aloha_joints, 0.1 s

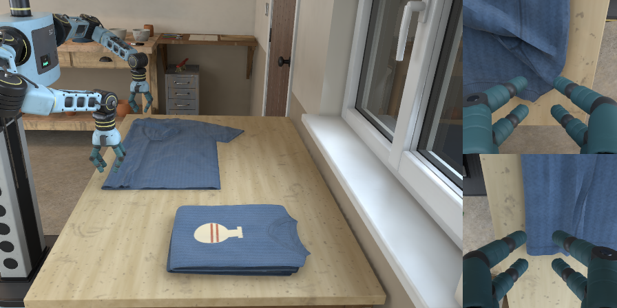R joints 66 69 -92 125 68 -75 59, 359 -243 849, 0 0 -100, 100 0 0, 27, tips 19 -22 131, 19 21 131, -19 22 131, -19 -22 131. L joints 57 85 -83 117 75 -68 35, 363 371 846, 1 0 -100, -100 0 -1, 27, tips 19 22 131, 19 -21 131, -19 -21 131, -19 21 131. Torso joints 721. Base. Camera 690 -1455 1450, 5 91 -41, 100 -4 3
[0.990, 1.491, -1.443, 2.051, 1.302, -1.190, 0.612, 0.24, 0.019, 0.022, 0.131, 0.019, -0.021, 0.131, -0.019, -0.021, 0.131, -0.019, 0.021, 0.131, 1.148, 1.198, -1.602, 2.178, 1.193, -1.312, 1.032, 0.24, 0.019, -0.022, 0.131, 0.019, 0.021, 0.131, -0.019, 0.022, 0.131, -0.019, -0.022, 0.131, 0.721, 0.000, 0.000, 0.000]

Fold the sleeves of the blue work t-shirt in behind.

[1.052, 1.466, -1.378, 2.039, 1.368, -1.305, 0.597, 0.29, 0.019, 0.025, 0.131, 0.019, -0.024, 0.131, -0.019, -0.024, 0.131, -0.019, 0.024, 0.131, 1.188, 1.351, -1.559, 2.282, 1.270, -1.354, 0.962, 0.29, 0.019, -0.024, 0.131, 0.019, 0.024, 0.131, -0.019, 0.024, 0.131, -0.019, -0.024, 0.131, 0.721, 0.000, 0.000, 0.000]
